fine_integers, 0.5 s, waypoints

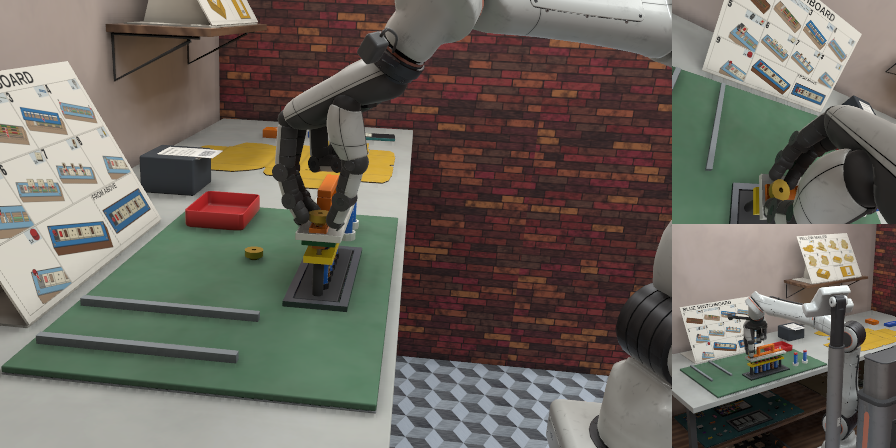R 542 103 131, -1 0 -100, 89 -46 -1, 21, tips 22 45 177, 34 87 178, 9 88 177, -14 57 93, -30 56 84. Base. Camera 439 895 368, 10 -95 -30, -99 -12 4
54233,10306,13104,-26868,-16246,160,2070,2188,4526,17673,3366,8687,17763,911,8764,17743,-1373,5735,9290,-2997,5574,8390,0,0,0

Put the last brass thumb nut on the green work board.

54233,10306,13304,-19801,-24335,42,338,2162,6108,17237,3202,7900,17595,836,8077,17523,-1460,5815,8439,-2906,5685,7749,16,-38,0
